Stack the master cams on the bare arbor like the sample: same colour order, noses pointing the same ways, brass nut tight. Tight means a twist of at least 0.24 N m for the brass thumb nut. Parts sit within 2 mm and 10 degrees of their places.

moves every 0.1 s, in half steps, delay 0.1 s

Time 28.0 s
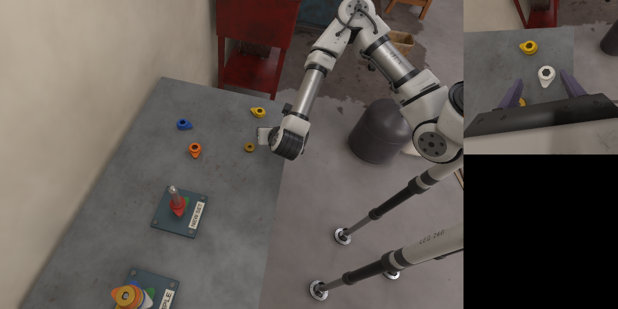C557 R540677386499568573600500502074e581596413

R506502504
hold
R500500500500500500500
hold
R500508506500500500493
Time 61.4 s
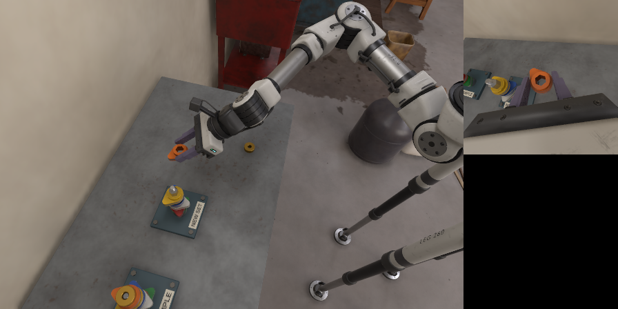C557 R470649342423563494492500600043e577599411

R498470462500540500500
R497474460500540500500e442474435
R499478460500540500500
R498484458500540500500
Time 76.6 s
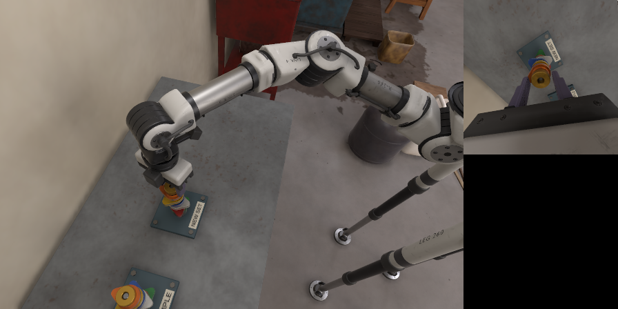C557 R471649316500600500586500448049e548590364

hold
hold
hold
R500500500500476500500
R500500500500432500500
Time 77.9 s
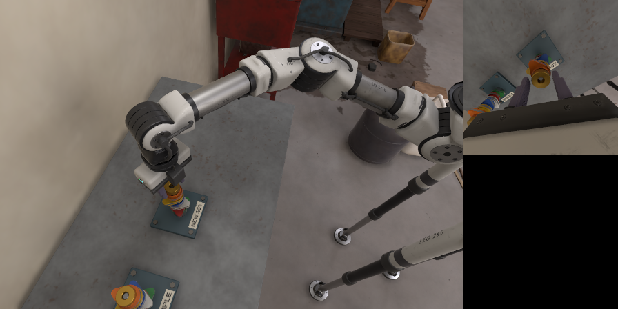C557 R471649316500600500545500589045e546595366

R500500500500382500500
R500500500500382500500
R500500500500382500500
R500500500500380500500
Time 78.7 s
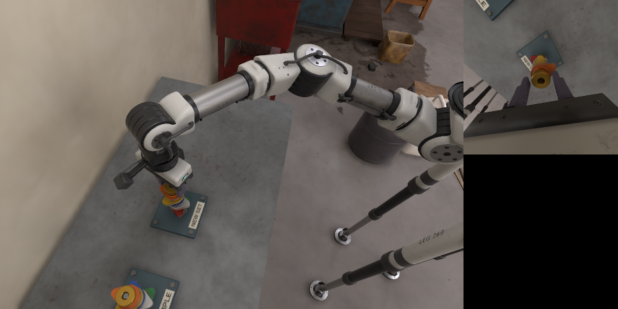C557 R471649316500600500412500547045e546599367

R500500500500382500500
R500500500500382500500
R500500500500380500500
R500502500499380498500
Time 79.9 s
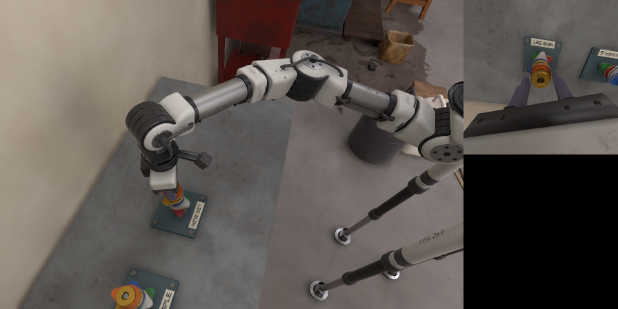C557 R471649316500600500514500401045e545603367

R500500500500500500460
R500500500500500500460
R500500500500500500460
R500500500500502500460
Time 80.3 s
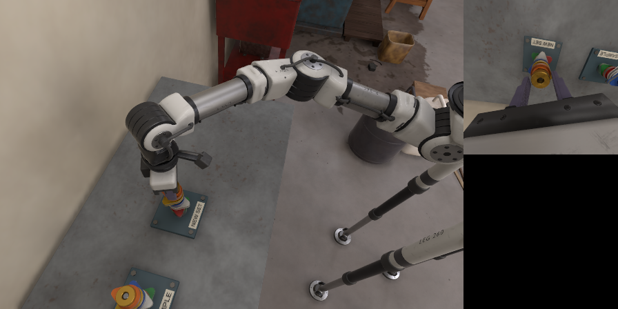C557 R471649316500600500514500401035e545603367

R500500500500500500490
R500500500500500500490
R500500500500524500490
R500500500500568500500
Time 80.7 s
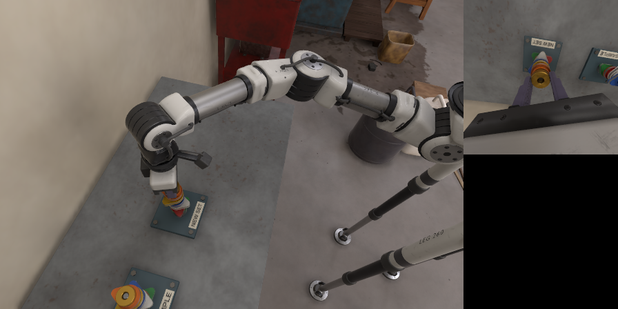C557 R471649316500600500509500400035e545603367

R500500500500602500500
R500500500500614500500
R500500500500616500500
R500500500500616500500
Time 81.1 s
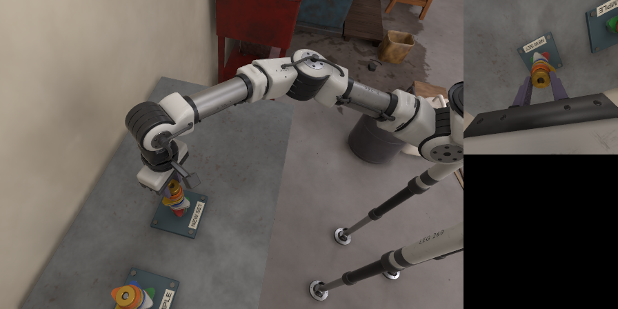C557 R471649316500600500447500415035e545602367

R500500500501616502500
R500500500501616502500
R500500500500616500500
R500500500500618500500
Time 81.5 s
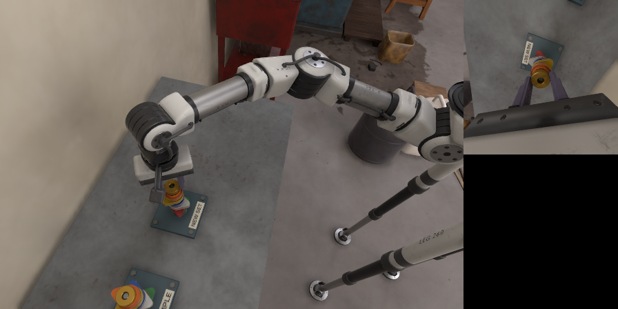C557 R471649316500600500402500480035e545601367

R500500500501618502500
R500500500501616502500
R500500500500616500500
R500500500501616502500
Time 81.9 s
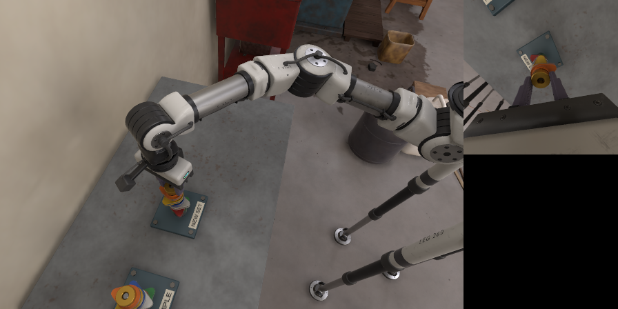C557 R471649316501600500424500565035e546599367

R500500500501616502500
R500500500500616500500
R500500500500616500500
R500500500500616500500
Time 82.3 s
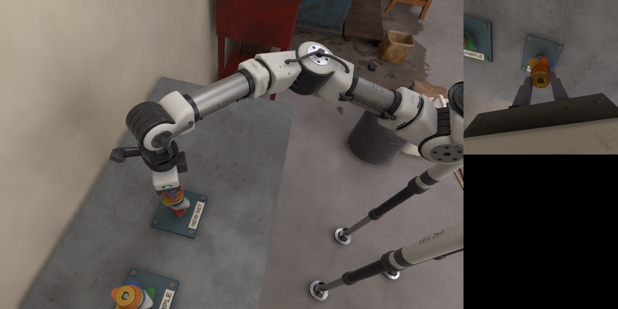C557 R471649316500600500495500600035e546597367

R498500501500616500500
R498500501500616500500
R498500501500618500500
R500500500500618500500
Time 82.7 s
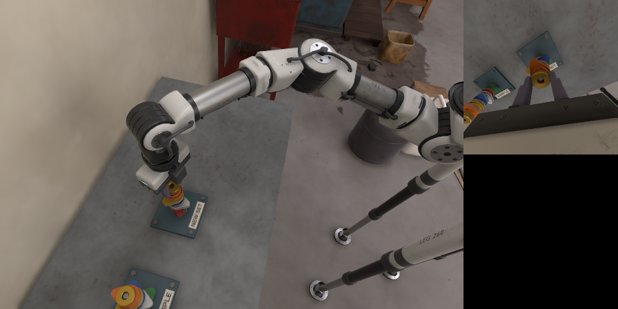C557 R471649316500600500561500579035e546596366

R500500500500616500500
R500500500500616500500
R498500501500616500500
R498500501500616500500
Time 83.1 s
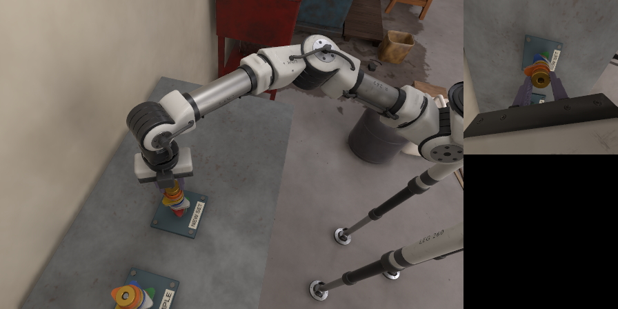C557 R471649316500600500600500499035e547593365

R500500500500592500515
R500500500500550500510
hold
hold
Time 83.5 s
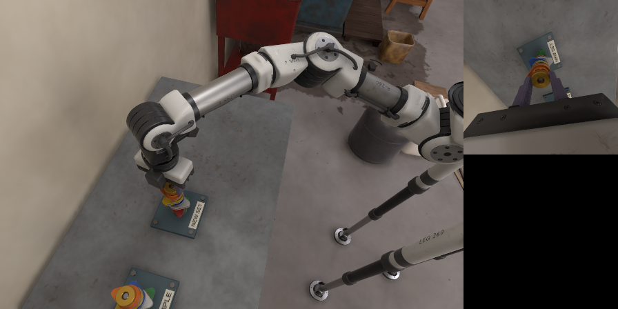C557 R471649316500600500591500458049e547591365

hold
hold
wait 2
R500500500500454500500
R500500500500410500500
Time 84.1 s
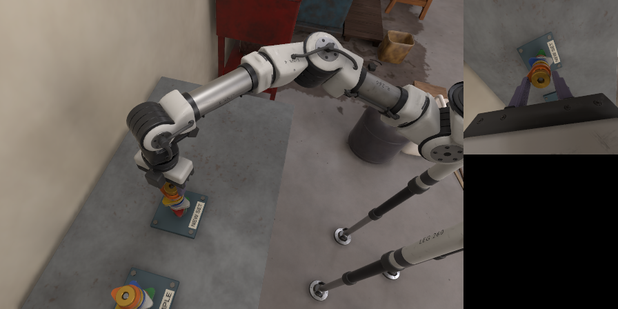C557 R471649316500600500591500459045e547591365

R500500500502386499500
R500502500500384500500
R499500498500384500500
R500500500500384500500
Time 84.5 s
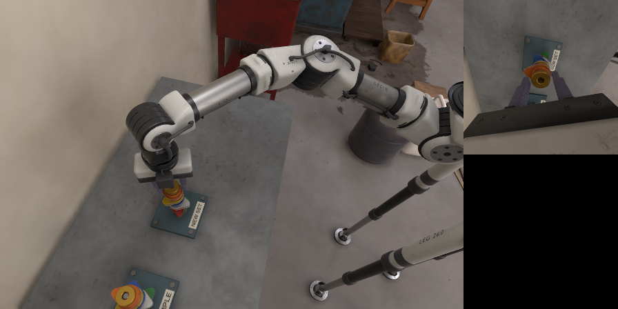C557 R471649316500600500593500537045e547594366

R500500500500384500500
R500500500500384500500
R500500500500384500500
R500500500500382500500
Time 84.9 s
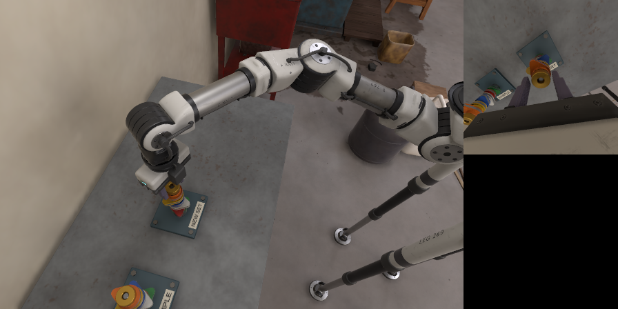C557 R471649316500600500538500593045e546597366

R500502500500382500500
R500500500500384500500
R500500500500384500500
R500500500500384500500
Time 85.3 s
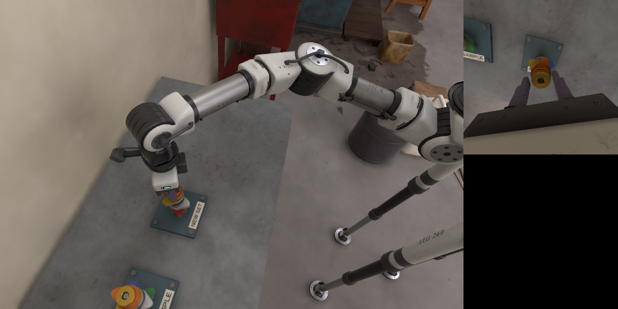C557 R471649316500600500468500595045e546598367

R500502500500384500500
R500500500500384500500
R500500500500384500500
R500500500500384500500
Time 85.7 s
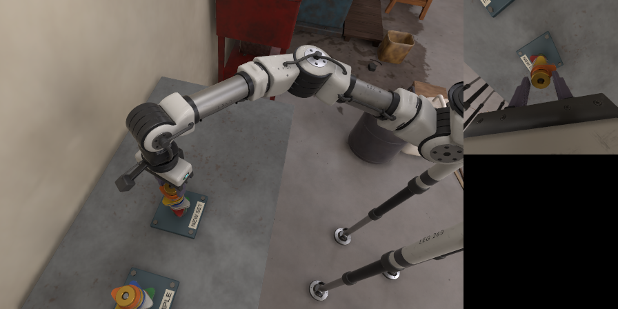C557 R471649316500600500409500542045e545600367

R500500500500384500500
R500500500500384500500
R500500500500384500500
R500500500500384500500
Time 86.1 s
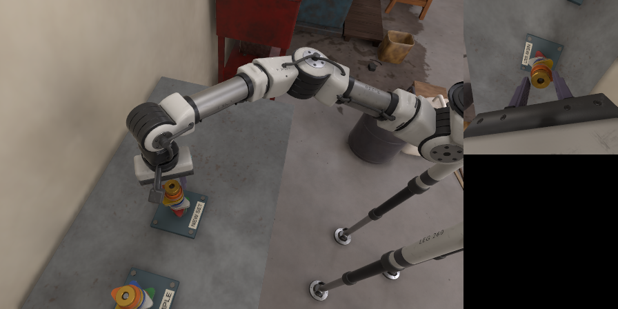C557 R471649316500600500411500454045e545602367

R498500501500382500500
R500500500502382499500
R500500500502384499500
R500500500500392500500
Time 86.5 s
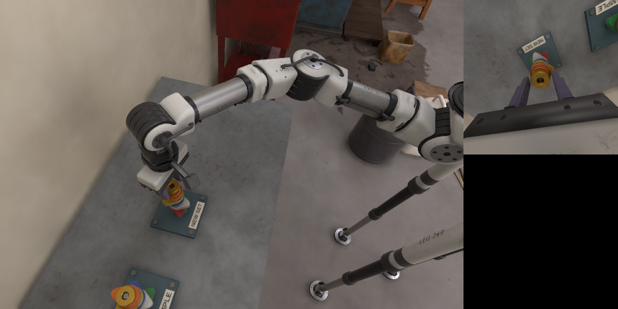C557 R471649316500600500473500404045e545603367

R500500500500428500500
hold
hold
R500500500500500500460
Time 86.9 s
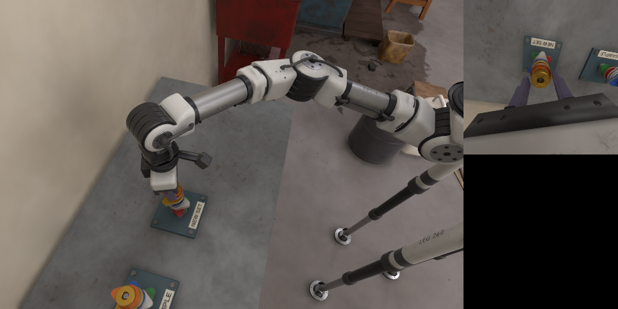C557 R471649316500600500515500401045e545604367

R500500500500500500460
R500500500500500500460
hold
R500500500500500500460
R500500500
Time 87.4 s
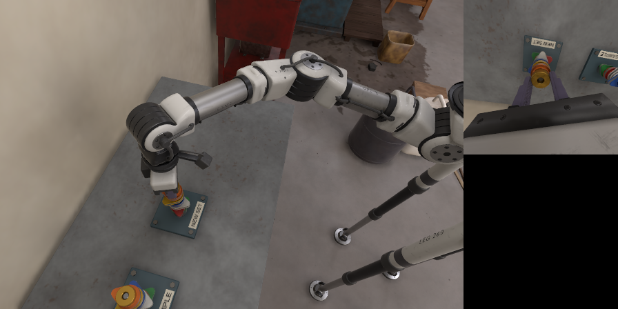C557 R471649316500600500515500401035e545604367

R500500500499508498500
R500500500500546500500
R500500500500588500500
R500500500500610500500
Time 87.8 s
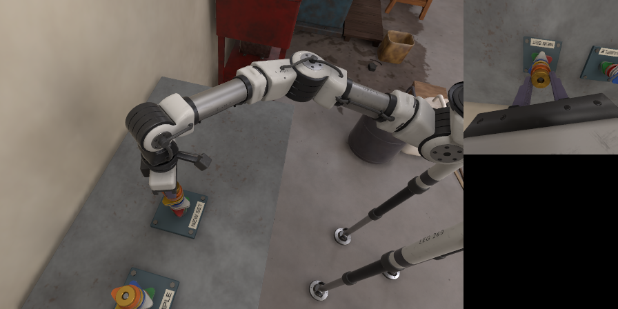C557 R471649316500600500495500400035e545603367

R500500500500614500500
R500500500500616500500
R500500500500618500500
R500500500500616500500
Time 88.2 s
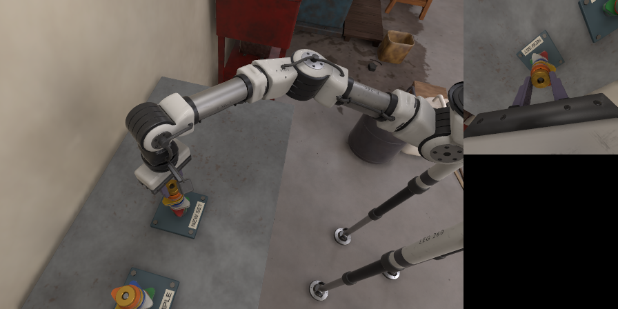C557 R471649316500600500425500434035e545602367

R500500500501616502500
R500500500501616502500
R500500500500616500500
R500500500500616500500
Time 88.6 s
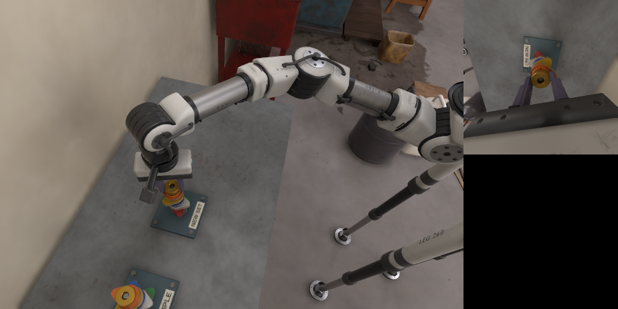C557 R471649316500600500400500499035e545601367

R500500500501616502500
R500500500501618502500
R500500500500618500500
R500500500501616502500
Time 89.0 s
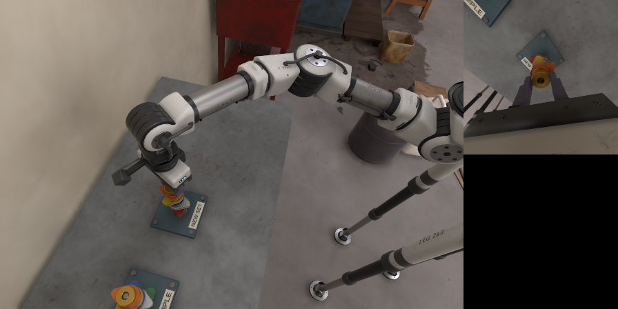C557 R471649316500600500439500579035e546599367

R500500500501616502500
R498500501500616500500
R498500501500616500500
R498500501500616500500
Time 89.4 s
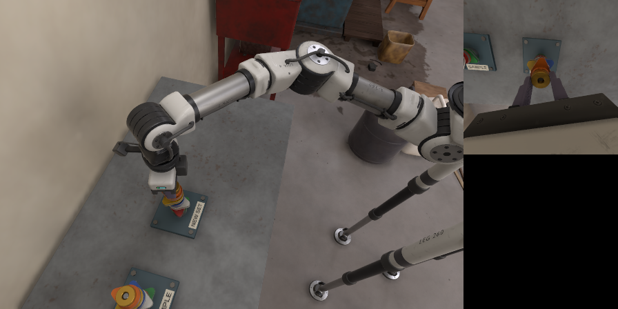C557 R471649316500600500515500599035e546597367

R498500501500616500500
R500500500500616500500
R500500500500618500500
R498500501500618500500
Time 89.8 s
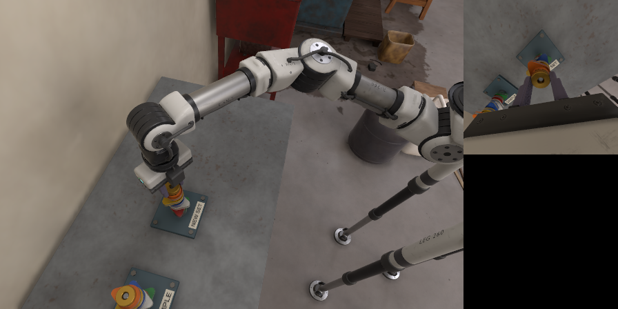C557 R471650316500600500582500558035e547595366

R498500501500616500500
R498500501500616500500
R500500500500608500514
R500500500500572500510
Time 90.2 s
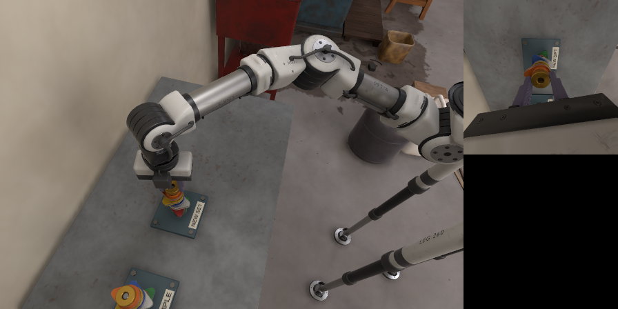C557 R471650316500600500600500490035e547593365

hold
hold
hold
hold
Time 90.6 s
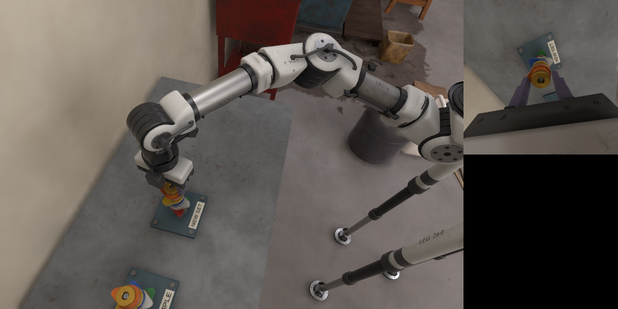C557 R471650316500600500591500460045e547592365

hold
hold
R500500500500456500500
R500500500500410500500
R500500500500386500500
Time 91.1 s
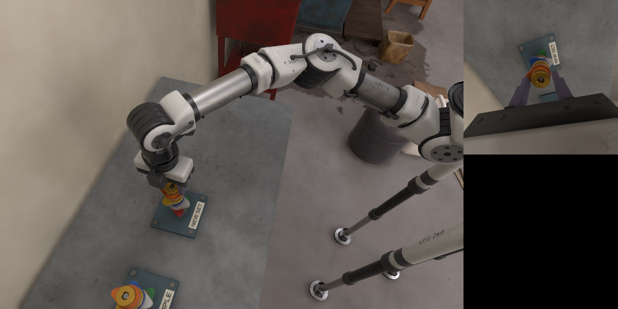C557 R471650316500600500598500478045e547592365

R498500501500384500500
R500500500502384499500
R500502500500384500500
R499502498500384500500
